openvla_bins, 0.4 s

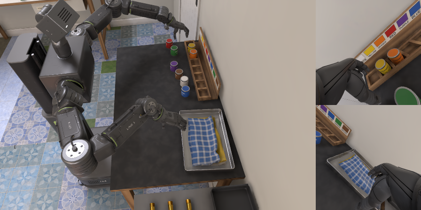R 69 92 999, 11 61 79, 99 -13 -3, 72, tips 13 -3 104, 17 82 105, 3 82 105, -11 82 102, -23 82 89. L 151 -446 1474, 14 60 79, -98 18 4, 65, tips 12 -1 105, 18 -78 106, 4 -77 106, -11 -78 103, -22 -76 91. Base. Camera 998, -5 -61 -79

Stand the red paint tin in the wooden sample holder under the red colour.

128 128 128 128 128 128 230 128 128 128 128 128 128 128 128 128 128 128 128 128 128 128 88 127 159 127 124 123 205 128 128 128 128 128 128 128 128 128 128 128 128 128 128 128 128 128 128
